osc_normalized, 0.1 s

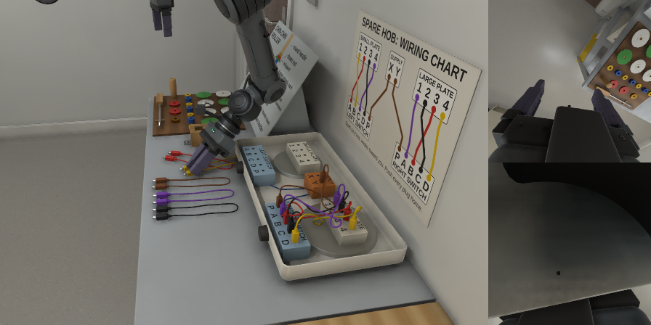R 56 -390 20, -70 4 -71, -5 -100 0, 15. L 214 239 215, 0 0 -100, 0 -100 0, 94. Base. Camera -260 -1206 589, 42 73 -54, 87 -49 1

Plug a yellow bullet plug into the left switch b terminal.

[0.000, 0.000, 0.000, 0.000, 0.000, 0.000, 1.00, 0.000, 0.000, 0.000, 0.000, 0.000, 0.000, -1.00, 0.000, 0.000, 0.000]
